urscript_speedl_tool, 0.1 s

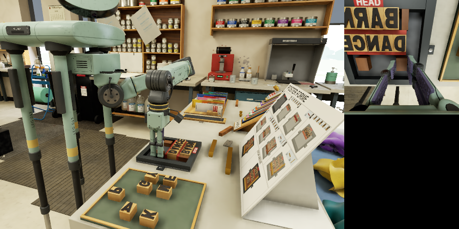R -41 340 686, 0 100 0, -31 0 -95, 27. Base. Camera 365, 0 29 96, 100 -2 0

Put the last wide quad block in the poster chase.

speedl(in_tool([0.000, 0.000, 0.000, 0.00, 0.00, 0.00]), a=5)
rq_move(169)
set_base([0.000, 0.000, 0.00])
